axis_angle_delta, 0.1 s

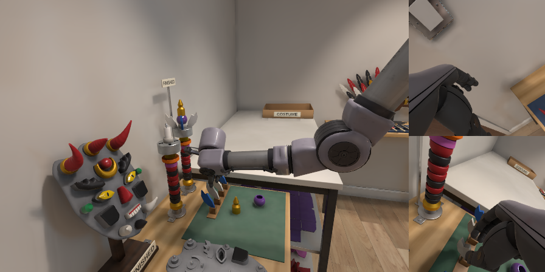R 545 -403 98, 14 0 -99, 1 -100 0, 23, tips 15 28 125, 22 65 125, 5 66 125, -11 40 66, -27 38 59. L 592 424 282, 0 0 -100, -100 0 0, 96, tips 15 12 123, 26 -105 124, 5 -106 125, -16 -106 122, -40 -102 103. Base. Camera 307 264 500, 35 -89 -30, -94 -34 -6

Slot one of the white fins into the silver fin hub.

right position: 0.8 0.0 -1.3; rotation: 0.00 0.00 -1.00 1.4; gripper: 1.3; thumb: 0.0 0.6 0.0; index: 0.0 -0.4 0.0; middle: 0.0 -0.5 0.0; ring: 0.0 0.0 0.0; little: 0.0 0.0 0.0
left position: 0.0 0.0 0.0
base: 0.0 0.0 0.0
